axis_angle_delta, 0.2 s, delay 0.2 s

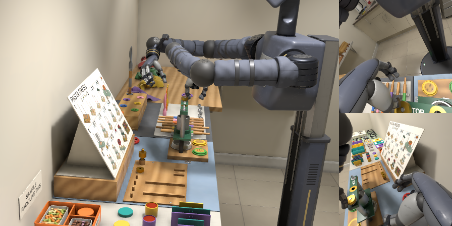R 502 -246 1057, -42 53 -73, 78 62 0, 62, tips 14 8 124, 24 85 125, 6 85 125, -10 40 66, -22 39 60. L 353 -148 1018, 0 0 -100, 95 32 0, 40, tips 8 -24 123, 24 -79 125, 6 -79 125, -10 -40 66, -21 -39 60. Base. Camera 716 1596 1521, -14 -94 -31, -99 13 6

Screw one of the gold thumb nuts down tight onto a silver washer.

right position: 0.0 0.2 0.0; rotation: -1.00 0.06 0.02 0.2; thumb: 0.0 0.0 0.0; index: 0.0 0.0 0.0; middle: 0.0 0.0 0.0; ring: 0.0 0.0 0.0; little: 0.0 0.0 0.0
left position: 1.9 1.2 -0.1; rotation: 0.23 -0.01 0.97 0.7; gripper: 4.9; thumb: 1.4 1.0 0.2; index: 0.0 0.0 0.0; middle: 0.0 0.1 0.0; ring: 0.0 0.0 0.0; little: 0.1 0.0 -0.1
base: 0.0 0.0 0.1
